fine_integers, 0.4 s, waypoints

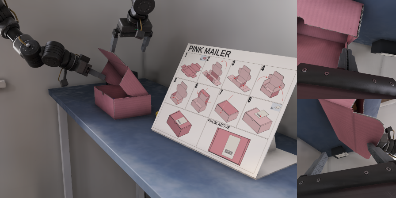R 568 25 233, 12 56 -82, -97 25 3, 110. L 544 172 112, 84 -22 -49, 25 97 0, 2. Base. Camera -247 -1058 406, 62 74 -26, 76 -64 -1
56822,2536,23283,-15974,20784,5345,10977,54381,17207,11236,2607,20706,-1570,174,0,0,0

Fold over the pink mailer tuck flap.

55308,2915,20506,-15876,21470,6621,11000,54442,17204,11008,2707,20835,-1515,0,0,0,3
